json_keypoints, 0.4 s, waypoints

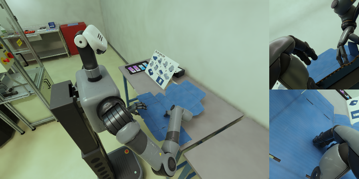R 496 -96 898, 2 3 -100, 9 100 3, 96, tips 17 -15 121, 29 104 124, 6 108 125, -18 107 121. L 344 68 930, 84 -28 -46, -44 14 -89, 63, tips 16 -5 124, 27 -85 125, 6 -85 125, -16 -85 121. Base. Camera 23 -527 1737, 30 70 -64, 90 -43 -5
{"right": {"points": [494.4, -99.4, 1018.2, 491.1, -153.6, 896.4, 501.4, -38.1, 900.0], "thumb": [16.6, -14.9, 121.0], "index": [28.9, 104.1, 124.1], "middle": [5.6, 107.6, 124.5], "ring": [-18.0, 106.8, 121.4]}, "left": {"points": [242.9, 101.9, 985.5, 325.7, 73.8, 893.5, 362.1, 62.2, 967.1], "thumb": [16.1, -5.2, 123.5], "index": [27.0, -84.6, 124.7], "middle": [5.6, -84.7, 124.7], "ring": [-16.0, -84.8, 121.0]}, "base": [0.0, 0.0, 0.000]}

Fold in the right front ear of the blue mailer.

{"right": {"points": [495.3, -96.1, 1008.1, 489.8, -154.1, 888.2, 499.9, -38.5, 888.0], "thumb": [16.7, -11.7, 122.2], "index": [28.9, 107.2, 123.1], "middle": [5.6, 108.6, 125.5], "ring": [-17.8, 106.8, 121.4]}, "left": {"points": [287.9, 90.5, 1033.2, 337.8, 73.6, 915.3, 401.0, 52.7, 983.6], "thumb": [16.8, 0.2, 123.3], "index": [28.1, -91.8, 124.7], "middle": [5.6, -91.9, 124.8], "ring": [-17.1, -92.1, 121.1]}}
